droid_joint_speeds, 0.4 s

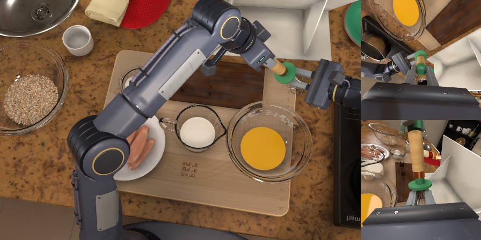R joints 40 27 37 85 31 56 63, 567 -193 1082, 39 81 -44, 90 -24 37, 17. L joints -28 42 17 46 -7 76 -13, 542 -116 1197, 18 -55 -81, 79 57 -22, 26. Torso joints 470. Base. Camera 119 3 1914, 33 7 -94, 14 -99 -2

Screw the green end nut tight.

[0.00, 0.00, 0.00, 0.00, 0.00, 0.00, 0.00, 1.00, 0.12, 0.02, 0.32, 0.02, -0.25, 0.00, -1.86, 1.00, 0.000, 0.000, 0.000, 0.000]
